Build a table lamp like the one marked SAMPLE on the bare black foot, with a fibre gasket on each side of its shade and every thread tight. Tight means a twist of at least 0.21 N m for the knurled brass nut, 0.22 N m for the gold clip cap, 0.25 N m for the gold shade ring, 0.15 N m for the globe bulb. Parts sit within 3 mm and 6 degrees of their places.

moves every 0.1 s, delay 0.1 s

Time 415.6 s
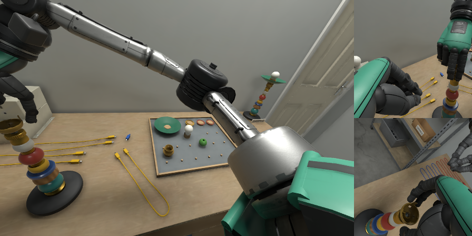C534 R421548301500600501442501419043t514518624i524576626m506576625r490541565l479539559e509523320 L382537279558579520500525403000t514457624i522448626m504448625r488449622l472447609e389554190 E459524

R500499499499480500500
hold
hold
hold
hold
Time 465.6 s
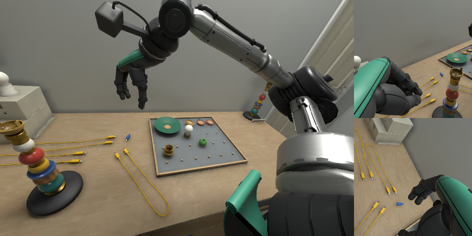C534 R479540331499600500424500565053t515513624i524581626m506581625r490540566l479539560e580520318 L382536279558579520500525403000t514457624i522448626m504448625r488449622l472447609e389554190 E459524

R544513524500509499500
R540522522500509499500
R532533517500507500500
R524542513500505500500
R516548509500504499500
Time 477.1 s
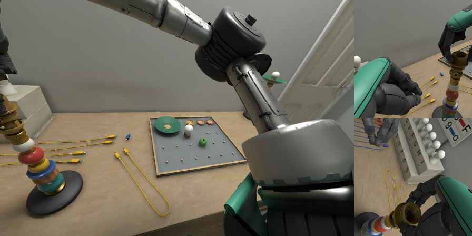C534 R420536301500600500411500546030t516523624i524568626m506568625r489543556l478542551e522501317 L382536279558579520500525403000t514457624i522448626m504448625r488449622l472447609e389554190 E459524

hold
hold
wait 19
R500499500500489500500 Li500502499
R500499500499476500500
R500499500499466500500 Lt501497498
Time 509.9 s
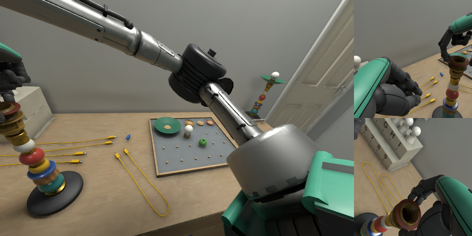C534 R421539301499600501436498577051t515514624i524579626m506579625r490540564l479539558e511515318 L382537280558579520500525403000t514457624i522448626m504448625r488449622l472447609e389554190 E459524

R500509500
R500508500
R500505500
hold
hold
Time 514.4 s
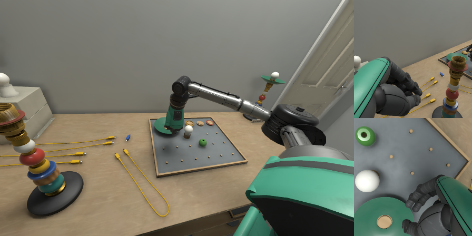C534 R508592372480571567519570431020t515530624i523564626m506564625r490541566l478539560e581539320 L382537280558579520500525403000t514457624i522448626m504448625r488449622l472447609e389554190 E459524

R504518502501497500500
hold
R500500499
hold
R500502500
R499510499
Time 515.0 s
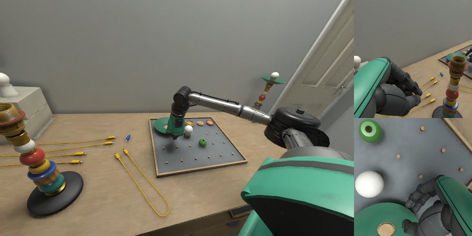C534 R509598373478571567522571433020t515530624i523564626m506564625r490541566l478539560e583541319 L382537280558579520500525403000t514457624i522448626m504448625r488449622l472447609e389554190 E459524

R498519499
R497520503
R496516507
R496510510
R496506510e492499505
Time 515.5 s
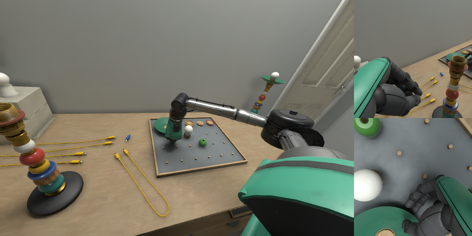C534 R508606375478571567522571433020t515530624i523564626m506564625r490541566l478539560e581543320 L382537280558579520500525403000t514457624i522448626m504448625r488449622l472447609e389554190 E459524

R498502506
hold
Lt501498499
R501500500
Rt500502500i500496500m500497500
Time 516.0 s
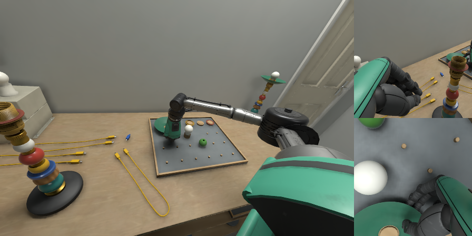C534 R507607377478571567522571433020t515530624i523564626m506564625r490541566l478539560e579542321 L382537280558579520500525403000t514457624i522448626m504448625r488449622l472447609e389554190 E459524

Rt500505500i500494500m500495500 Lt501497499i500502499
Ri500494500m500495500
Rt500504500i500494500m500495500
Rt500504500i500494500m500495500
Rt500504500i500493499m500495500
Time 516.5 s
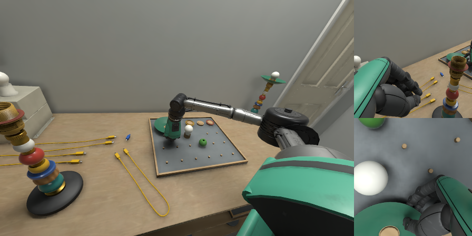C534 R508608377478571567522571433009t515534624i524558626m506559625r490541566l478539560e579542321 L382537280558579520500525403000t514457624i522448626m504448625r488449622l472447609e389554190 E459524

Rt500504500i500494499m500495500
Rt500504500i500498499m500495500 Li499503499
Rt500501500i500498500m500499500
Rt501514495i498492497m500495497r500500499l501500499
Rt503527487i496485493m499488492r500500497l501500497
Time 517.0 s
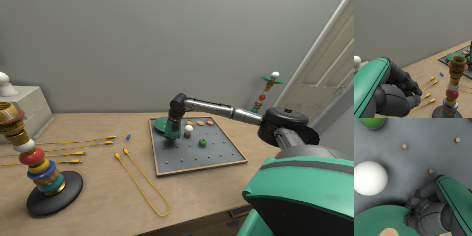C534 R508608377478571567522571433000t515539625i524552626m506553625r490541566l478539559e579542321 L382537280558579520500525403000t514457624i521448626m504448625r488449622l472447609e389554190 E459524

Rt505535480i494481490m498484489
Rt505533481m498484490r500500497l501500497
Rt504534481i493481491m497483490r500500497l501500498
Rt504533482l500500498
Rt505533482i493481491r500500497l500500498
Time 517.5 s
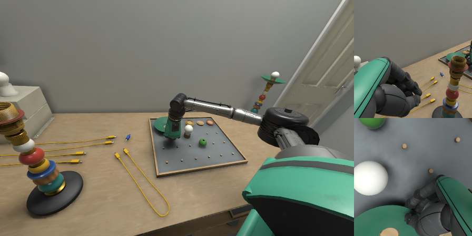C534 R508608377478571567522571433000t515541623i525551625m506552625r490540562l479539555e579542321 L382537280558579520500525403000t514457624i521448626m504448625r488449622l472447609e389554190 E459524

R500498500
R500492499505500502500m498484490r500501497l500501498
R500484498510500503500
R501477498514500505500
R501470498515500506500r499501498l500501498
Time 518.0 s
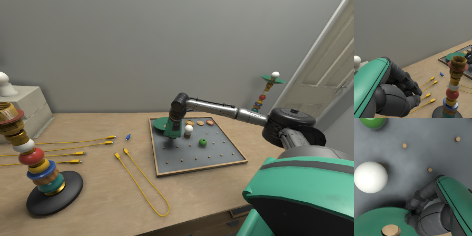C534 R507603377476563574520577440000t515540624i524551625m506552624r490541558l479540553e582541319 L382537280558579520500525403000t514457624i521448626m504448625r488449622l472447609e389554189 E459524

R500460497512500504500
R499452496507500502500
R498448496503499501500m499484491r500501499
R497446496
R497445496501499500500
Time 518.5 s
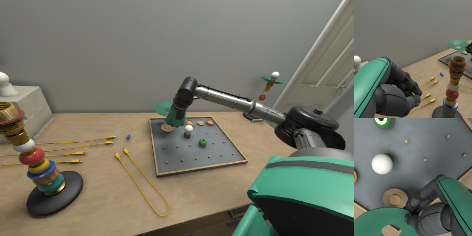C534 R507579376472550582516587452000t515540624i524550625m506552624r490542556l478541551e588537315 L382537280558579520500525403000t514457624i521448626m504448625r488449622l472447609e389554190 E459524

R497445496
R497446496
R496446496500499499500
R495446494e484487510
R493447491500498500500
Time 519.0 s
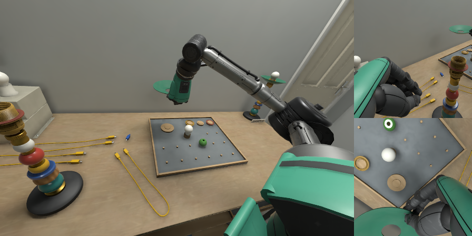C534 R505550374471550581517587453000t515540624i524550625m506552625r490542556l478541551e583534319 L382537280558579520500525403000t514457624i521448626m504448625r488449622l472447609e389554190 E459524

R487451484500497500500
R481458477499495499500
R474468469499493499500
R470479464499492499500e475485508
R468489461499492499500e480483505
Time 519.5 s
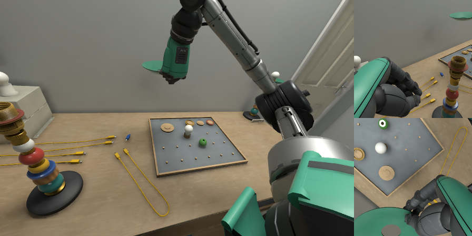C534 R493528360463552577523585453000t515540624i524550625m506552625r490542556l478541551e569525325 L382537280558579520500525403000t514457624i521448626m504448625r488449622l472447609e389554189 E459524

R467496460499491499500e482482502 Le500499499
R466499459500491500500i494481490r500501500e480486503
R466500459500491500500e477485502
R466500460499491500500e478481500
R467500460499491500500
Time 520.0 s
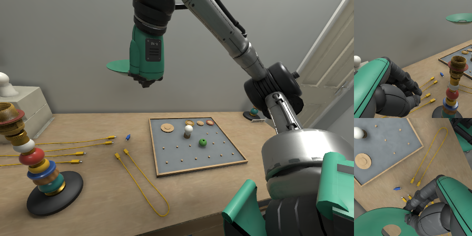C534 R474527338452554569531584456000t515540624i524550625m506552625r490543556l478541551e558516326 L382537280558579520500525403000t514457624i521448626m504448625r488449622l472447609e389554189 E459524

R467500459500490501500
R466500459500490501500
R466500460500490501500
R466500460501491501500e467489496
R467500459501491501500e467487493
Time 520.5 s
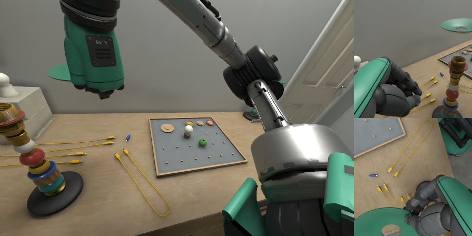C534 R457527318441553561537585462000t515540624i524550625m506552625r490543556l478541551e544512326 L382537280558579520500525403000t514457624i521448626m504448625r488449622l472447609e389554189 E459524

R467501459501491502500
R467504459501491502500
R467506461501491502500
R473509468501492501500
R481511477500494501500
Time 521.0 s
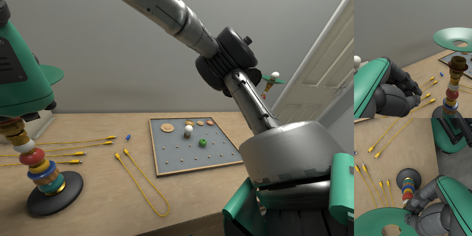C534 R438529296431551552541586470000t515540624i524550625m506552625r490543556l478541551e524507321 L382537280558579520500525403000t514457624i521448626m504448625r488449622l472447609e389554189 E459524

R491507488e493499497
R498502496
hold
hold
R501503500499499501500
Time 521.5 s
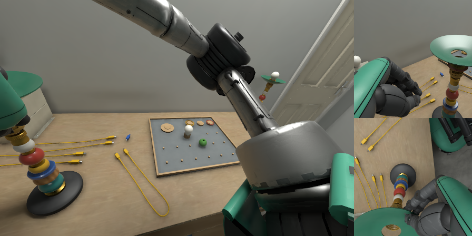C534 R435531292429550549541586471000t515540624i524550625m506552625r490543556l478541551e519507319 L382537280558579520500525403000t514457624i521448626m504448625r488449622l472447609e389554189 E459524

R501506499497499502500
R501506499496500502500
R501504500496500502500
R501502500
hold
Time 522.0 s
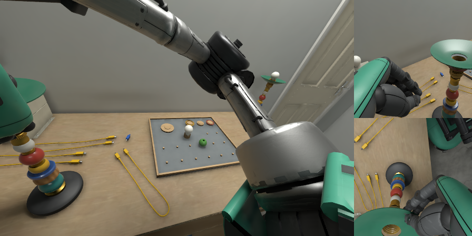C534 R435534291427551546539586467000t515540624i524550625m506552625r490543556l478541551e521509321 L382537280558579520500525403000t514457624i521448626m504448625r488449622l472447609e389554189 E459524

hold
R501500499t507534482i494480490m499485492
Li500502499
R501502499
R500505500
R500507500
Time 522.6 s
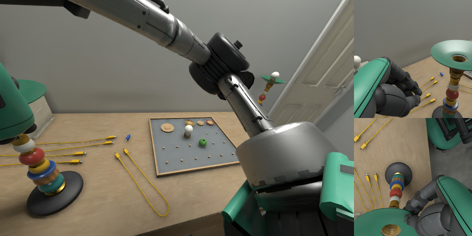C534 R435535291427551546539586467000t515540624i524550625m507551625r490543556l478541551e521510321 L382537280558579520500525403000t514457624i522448625m504448625r488449622l472447609e389554189 E459524

R501508500
R501510500
R500511500
hold
R500502499 Li500503499
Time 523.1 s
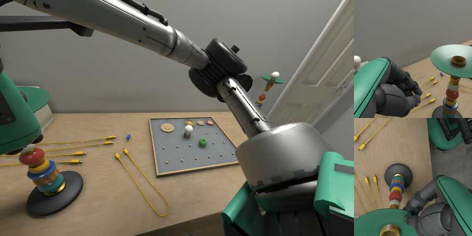C534 R435540291427551546539586467000t515540624i524550625m507552625r490543556l478541551e522512322 L382537280558579520500525403000t514457624i522448625m504448625r488449622l472447609e389554189 E459524

hold
hold
Rt505527487i495486493m498489494
Rt502510497i498495498m499496498
Rt500499500i499501500m501500500
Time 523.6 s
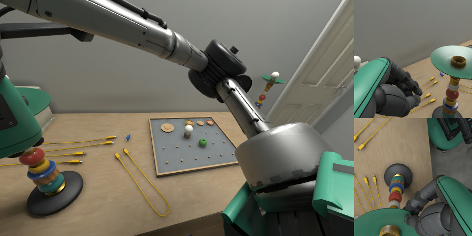C534 R435540291427551546539586467000t515539624i527548625m505552625r490543556l478541551e521512322 L382537280558579520500525403000t514457624i522448625m504448625r488449622l472447609e389554189 E459524

Ri497502501m501501500
Rt500499500i500502500m501502500
Rt500499500i500503500m500503500
Rt500495500i500506499m501507500r500499501l500499501
Rt500489499i500517499m500512500r500500503l501498503
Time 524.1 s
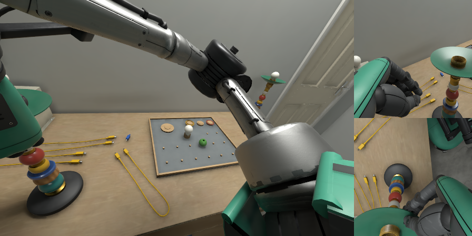C534 R435540291427551546539586467001t515536625i524551626m507554625r490543556l478541551e521512322 L382537280558579520500525403000t514457624i522448625m504448625r488449622l472447609e389554189 E459524

Rt500490500r500499504l501498505 Li499503499
Rt500496500i499509499r500497505l500499504
Ri499501500r500498505 Lt501497499
Rr500499505l500500502
hold
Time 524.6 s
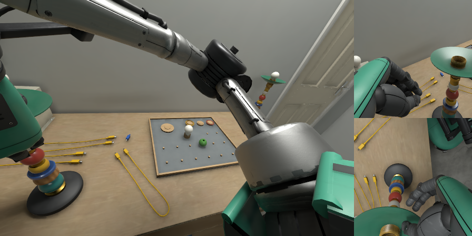C534 R435540291427551546539586467023t515528624i524566625m507566625r490540562l478539556e521512322 L382537280558579520500525403000t514457624i522448625m504448625r488449622l472447609e389554189 E459524

Rl501500502
Rr500500501
Rl500500502
hold
R502499499t500497500i500504500m500503500l500500501
R507497495t500491500i500509500m500509500
R512492490t500486500i500514500m500514500
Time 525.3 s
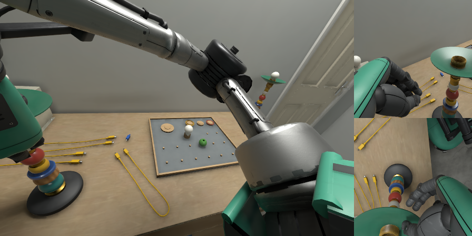C534 R436540290427551546539586467029t515525624i523569625m507569625r490540566l478539559e522512322 L382537280558579520500525403000t514457623i521448625m504448625r488449622l472447609e389554189 E459524

R512480490t500483500i500516500m500516500
R511471494499501500500i500512500m500512500
R517476508492505502500e518497504
R525488523484510504500e536511513
R532503533479514505500e549523518
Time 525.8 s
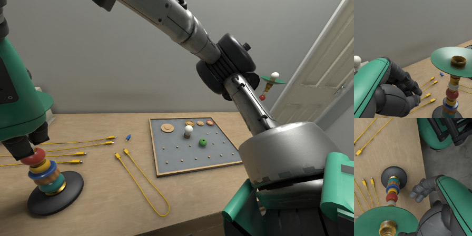C533 R444530290428553545535584458062t515509624i524585625m507586625r490540566l479539559e526510323 L382537280558579521500525403000t514457623i521448625m504448625r488449622l472447609e390554190 E459524

R535514536477515505500e556530514
R535518536477516504500e559530508
R534519535478516504500
R534519534479517504500
R534520535479518504500
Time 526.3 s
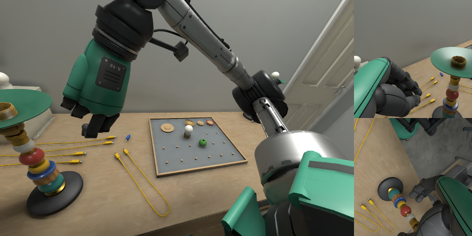C534 R462538309436565541511560421063t515508624i524586625m507586625r490540566l479539559e555524328 L382537280558579520500525403000t514457623i521448625m504448625r488449622l472447609e389554189 E459524

R534519536479518504500
R534519535480519503500
R534519535480519503500
R534519535481520503500
R534519535482520502500
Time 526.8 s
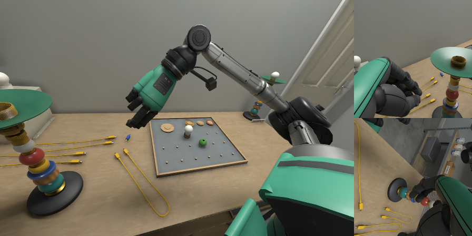C534 R481549328444575535476526406063t515508624i524586625m507586625r490540566l479539559e583534319 L382537280558579520500525403000t514457623i521448625m504448625r488449622l472447609e389554189 E459524

R533519535482521502500
R533520536482522502500
R534520536482522501500
R534519535483522501500
R534519535484523501500
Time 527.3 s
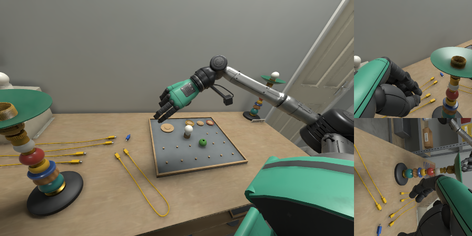C534 R500560347454584529440495420063t515508624i524586625m507586625r490540566l479539559e598533306 L382537280558579520500525403000t514457623i521448625m504448625r488449622l472447609e389554189 E459524

R534519535485523500500e510500489
R533519536486523500500e507503492
R533519536487524500500
R533520536487524499500
R534520536487525499500
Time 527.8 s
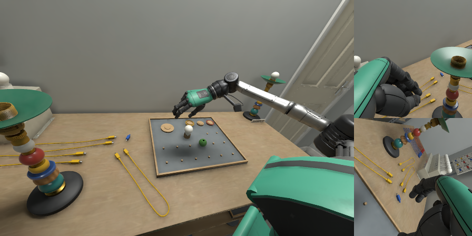C534 R521572367466592522411476462063t515508624i524586625m507586625r490540566l479539559e603533301 L382537280558579520500525403000t514457623i521448625m504448625r488449622l472447609e389554189 E459524

R533520536487525498500
R533520536489525498500
R533520536489525497500
R534520536490526497500
R533520536491526497500
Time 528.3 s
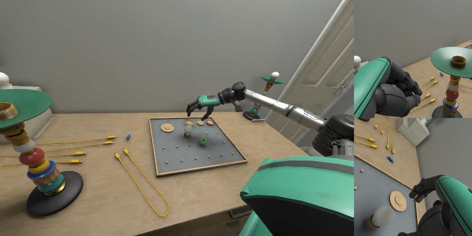C534 R538582385477596514403476507063t515508624i524586625m507586625r490540566l479539559e602533302 L382537280558579520500525403000t514457623i521448625m504448625r488449622l472447609e389554189 E459524

R533520535491526496500
R533520536492526496500
R533520536493527495500
R533521536493527495500
R533521536493527494500
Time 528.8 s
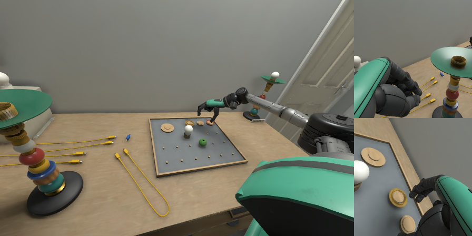C534 R559595405490599506420488559063t515508624i524586625m507586625r490540566l479539559e595537309 L382537280558579520500525403000t514457623i521448625m504448625r488449622l472447609e389554189 E459524

R532520536494526494500
R526517531496522494500
R519512523498517495500
R510506513499509497500
R503501504500503499500 Li500502499
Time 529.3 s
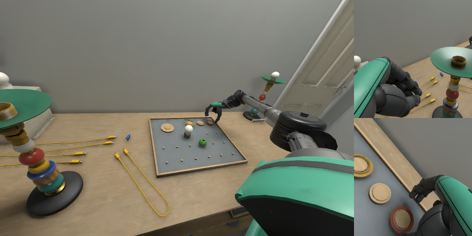C534 R572602418498600501445498584063t515508624i524586625m507586625r490540566l479539559e585542317 L382537280558579520500525403000t514457623i521448625m504448625r488449622l472447609e389554189 E459524

hold
R499500500501500499500
R499500500
hold
hold
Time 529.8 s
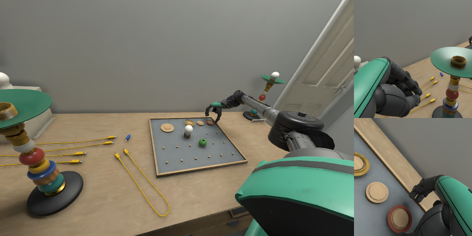C534 R572602418499600501445498584063t515508624i524586625m507586625r490540566l479539559e585542317 L382537280558579520500525403000t514457623i522448625m504448625r488449622l472447609e389554189 E459524

R500508500
R500516500
R500518500
R500514500
R501508500 Li499503500
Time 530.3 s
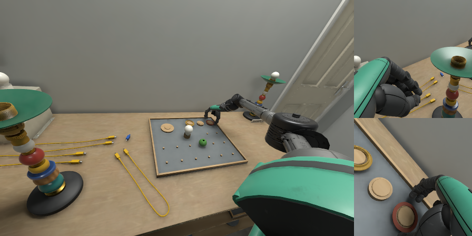C534 R573609418499600502445498584063t515508624i524586625m507586625r490540566l479539559e584544318 L382537280558579520500525403000t514457623i522448625m504448625r488449622l472447609e389554189 E459524

hold
hold
hold
R500500499
R500502499 Li500503499
R500504500
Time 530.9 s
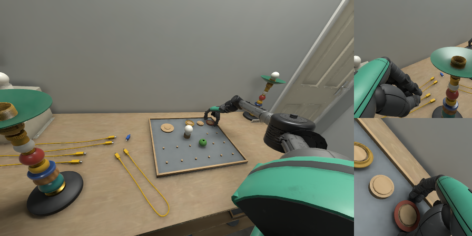C534 R573610418499600502445498584063t515508624i524586625m507586625r490540566l479539559e583545318 L382537280558579520500525403000t514457623i521448626m504448625r488449622l472447609e389554189 E459524

R499505500
R499506500
R500500500
hold
hold
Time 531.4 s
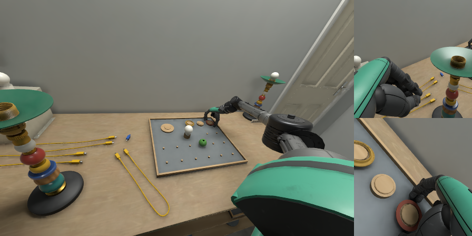C533 R572611419500600501445499584063t514508624i524586625m507586625r490540566l479539559e583545319 L382537280558579521500525403000t514457623i522449626m504448625r488449622l472447609e389554190 E459524

hold
hold
hold
R501499499500500501500t500507500i500494500m500495500
R501498499
Rm500495500
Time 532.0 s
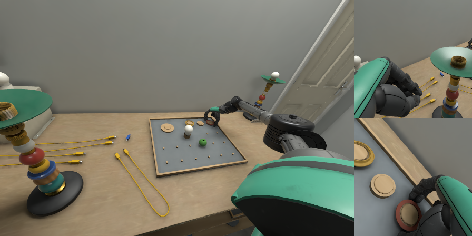C534 R573610418499600501445498584057t515511624i524583625m507584625r490540566l479539559e583545318 L382537280558579520500525403000t514457623i522449626m504448625r488449622l472447609e389554189 E459524

Rt500503500i500496500m500495500 Li500502499
Rt500501500i500499500m499500500
Ri500499500m499500500r500500499l500500499
Rt500502500m500501500r500500498
hold
Rl501500499
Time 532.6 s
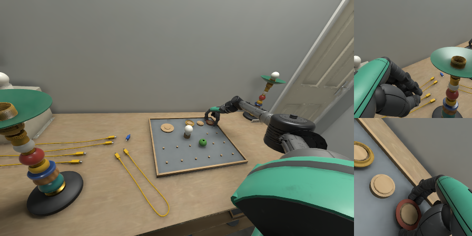C534 R573610418499600501445498584051t515514624i524580625m506580625r490540564l479539558e583545318 L382537280558579520500525403000t514457623i522448626m504448625r488449622l472447609e389554189 E459524

Rm500499500
Ri500498500 Li499503499
R500497500
R500486499
R500472499
R498458497t501502500
R495448495
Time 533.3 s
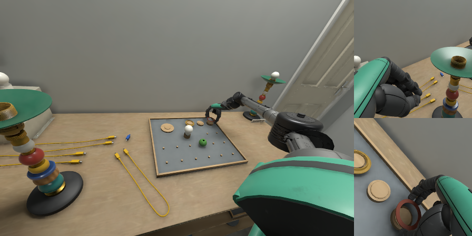C534 R572602418498600501445498584051t515514624i524580625m506580625r490540564l479539558e585543317 L382537280558579520500525403000t514457623i521448626m504448625r488449622l472447609e389554189 E459524

R495444494
R495444494
R495444494500500499500
R494444495
R494444495500499500500
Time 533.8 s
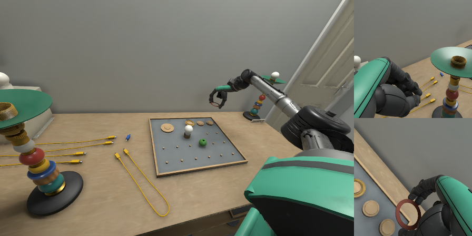C534 R569573415499600502446498584050t515514625i524580625m506580625r490540564l479539558e591536313 L382537280558579520500525403000t514457623i521448626m504448625r488449622l472447609e389554189 E459524

R493444494
R492445492
R489446490
R482450485
R475457480500499499500
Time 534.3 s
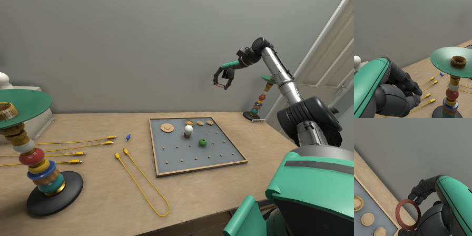C534 R564544411498600502445497583050t515514625i524580625m506580625r490540564l479539558e587532316 L382537280558579520500525403000t514457623i521448626m504448625r488449622l472447609e389554189 E459524

R468468474e505495497
R462479469
R459489466499499500500
R457497465
R456499466499498500500
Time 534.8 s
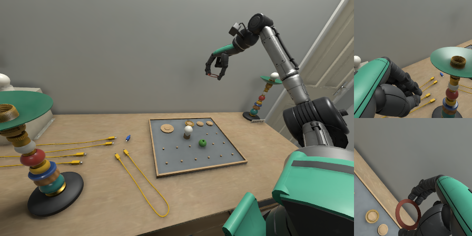C533 R542532395499600502444498583050t515514625i524580625m506580625r490540564l479539558e589531314 L382538280558579520500525403000t514457623i521448626m504448625r488449622l472447609e389555189 E459524

R455500466
R456501465
R456501465500499501500
R457500465
R457500466499499500500
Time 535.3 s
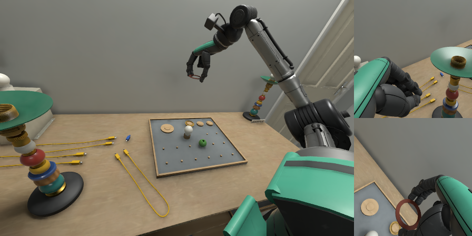C533 R520532378499600503442497582050t515514625i524580625m506580625r490540564l479539558e590531314 L382538280558579520500525403000t514457623i521448626m504448625r488449622l472447609e389554189 E459524

R456500466499498500500e486496510 Le499500500
R456500466e484494511
R457499466e481495512
R457500466500499500500
R457500465
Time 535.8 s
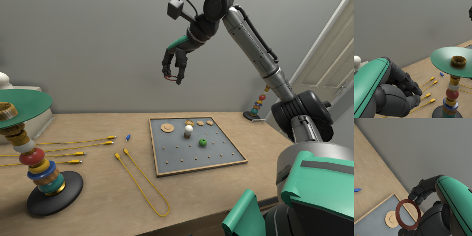C534 R495531358499600502440498580050t515514625i524580625m506580625r490540564l479539558e579529320 L382537280558579520500525403000t514457623i521448626m504448625r488449622l472447609e389554189 E459524

R457500465499499500500
R456499466
R456499466500498500500e463491512
R456499466e463488509
R457500466
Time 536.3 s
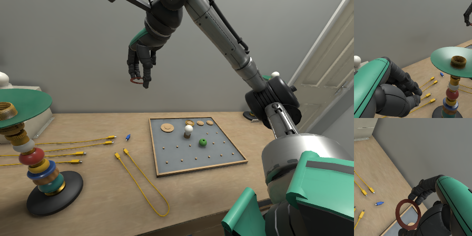C534 R471531339499600501439498579050t515514625i524580625m506580625r490540564l479539558e560524327 L382537280558579520500525403000t514457623i521448626m504448625r488449622l472447609e389554189 E459524

R457499466500499501500
R457500466
R457500466500499500500
R456500466500499500500
R456500465500499501500e455489492 Li500502499
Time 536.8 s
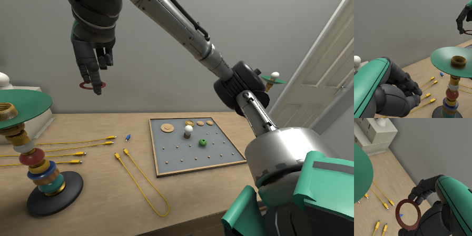C534 R447531321499600501437498578050t515514625i524580625m506580625r490540564l479539558e535520327 L382537280558579520500525403000t514457623i521448626m504448625r488449622l472447609e389554189 E459524

R457502465500498501500e456488488
R457504466e455491485
R458505467e458492483
R465508472
R474507479500499501500
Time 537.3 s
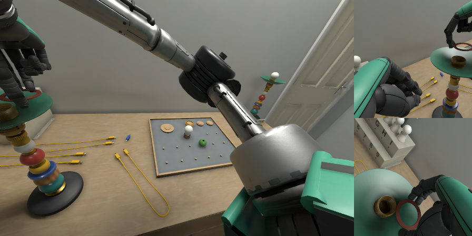C534 R427533305499600501436498577050t515514625i524580625m506580625r490540564l479539558e517515321 L382537280558579520500525403000t514457623i522448626m504448625r488449622l472447609e389554189 E459524

R486504489
R496501496
hold
R501500500 Li500503499
Rt499502500i500499500
